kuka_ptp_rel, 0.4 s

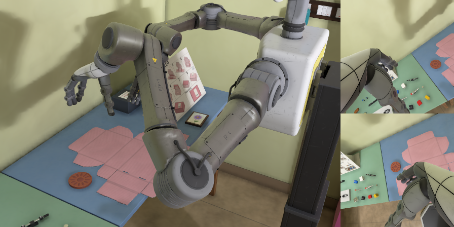R joints 81 37 -71 101 -101 54 -51, 524 146 409, -26 83 -49, 71 -18 -68, 104, tips 9 -10 133, 25 112 135, 6 113 135, -11 113 131. L joints 3 78 35 134 83 -97 37, 453 481 543, 0 0 -100, -100 0 0, 104, tips 9 10 133, 25 -112 135, 7 -113 135, -11 -113 131. Torso joints 898. Base. Camera -143 1184 1051, 39 -77 -51, -88 -48 3

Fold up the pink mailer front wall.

R: PTP_REL {A1 -15.34, A2 -3.20, A3 -3.48, A4 -0.77, A5 4.59, A6 -28.31, A7 34.86}
L: PTP_REL {A1 0.06, A2 0.10, A3 0.07, A4 -0.05, A5 0.12, A6 -0.04, A7 0.02}
SET_torso({t1 -0.9})
